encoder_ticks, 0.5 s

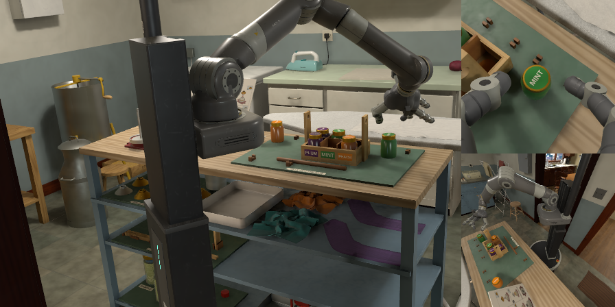R joints -20 59 -44 89 66 89 -66, 738 87 163, 26 65 -71, 93 -36 1, 62, tips 0 -44 176, 30 125 157, 0 41 178, -30 125 157. Torso joints 880. Base. Camera -437 -1302 645, 35 88 -31, 92 -40 -8
1816,2723,1551,3058,2801,3065,1295,62,0,-44,176,30,125,157,0,41,178,-30,125,157,880,0,0,2048

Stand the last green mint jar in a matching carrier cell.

1825,2752,1562,3047,2824,3056,1280,62,0,-44,176,30,124,158,0,41,178,-30,124,157,881,0,0,2048
